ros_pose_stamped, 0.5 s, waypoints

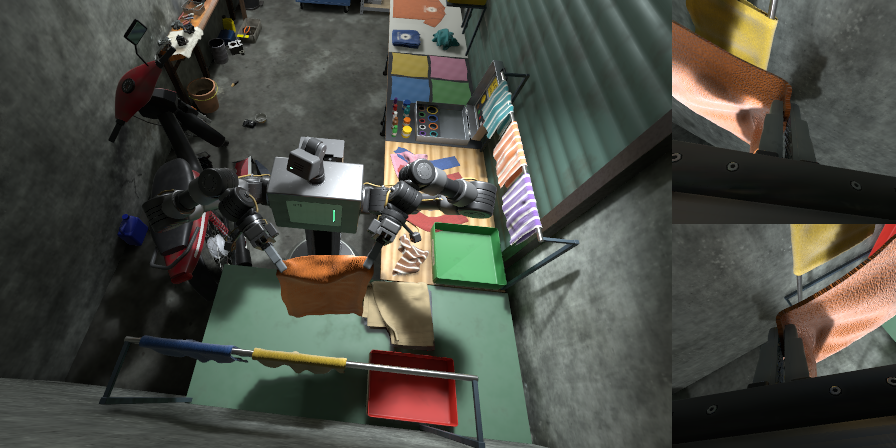R 481 -31 1490, 69 67 -28, -34 -4 -94, 4. L 450 193 1491, 86 -41 -28, 33 5 94, 5. Base. Camera 769 122 2278, -48 -3 -88, -9 100 2
right_pose: {position: {x: 0.4814, y: -0.0309, z: 1.4904}, orientation: {x: -0.701, y: 0.385, z: -0.174, w: 0.575}}
right_gripper: {position: 0.0041}
left_pose: {position: {x: 0.4503, y: 0.1928, z: 1.4913}, orientation: {x: 0.635, y: 0.489, z: 0.270, w: 0.534}}
left_gripper: {position: 0.0047}
base: {forward: 0.0000, left: 0.0000, turn_left: 0.000}

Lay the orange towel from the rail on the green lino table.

right_pose: {position: {x: 0.4481, y: -0.1522, z: 1.3373}, orientation: {x: -0.756, y: 0.475, z: -0.008, w: 0.450}}
right_gripper: {position: 0.0014}
left_pose: {position: {x: 0.4035, y: 0.0692, z: 1.3385}, orientation: {x: 0.647, y: 0.623, z: 0.112, w: 0.425}}
left_gripper: {position: 0.0000}
base: {forward: -0.0001, left: 0.0000, turn_left: 0.000}
